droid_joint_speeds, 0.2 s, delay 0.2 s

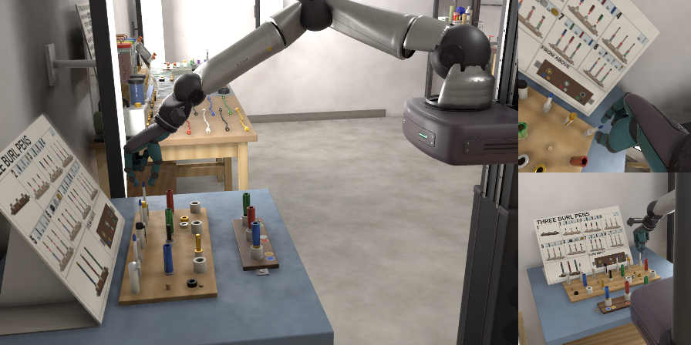R joints 40 76 51 68 104 -25 -155, 737 -108 97, 3 1 -100, 100 8 3, 8, tips 15 30 124, 15 63 125, 6 44 75, -10 40 66, -21 39 59. Torso joints 818. Base. Camera 542 1093 514, -6 -95 -32, -100 7 -1

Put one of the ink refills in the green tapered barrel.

[0.00, 0.00, 0.00, 0.00, 0.00, 0.00, 0.00, 0.91, 0.000, 0.000, 0.000, 0.000, 0.000, 0.000, 0.000, 0.000, 0.000, 0.000, 0.000, 0.000, 0.000, 0.000, 0.000, 0.000, 0.000, 0.000, 0.00]
